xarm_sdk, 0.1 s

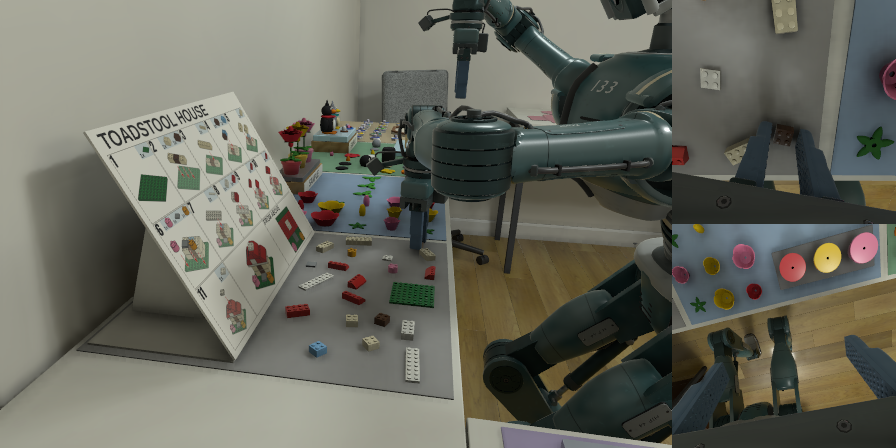R 329 -208 258, 0 0 -100, 0 -100 0, 110. L 387 69 18, -1 -1 -100, -20 -98 1, 24. Base. Camera 367 942 363, 18 -92 -35, -98 -20 1
right.set_servo_cartesian([329.2, -208.1, 257.6, -180.0, 0.0, 0.0])
right.set_gripper_position(850)
left.set_servo_cartesian([387.3, 68.8, 17.8, 179.4, 0.3, -11.5])
left.set_gripper_position(188)
base.move(0.0, 0.0, 0.0)

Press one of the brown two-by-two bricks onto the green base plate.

right.set_servo_cartesian([329.0, -207.9, 257.8, -180.0, 0.0, 0.0])
left.set_servo_cartesian([387.2, 68.7, 15.8, 179.4, 0.4, -11.5])
base.move(0.1, 0.1, 0.0)
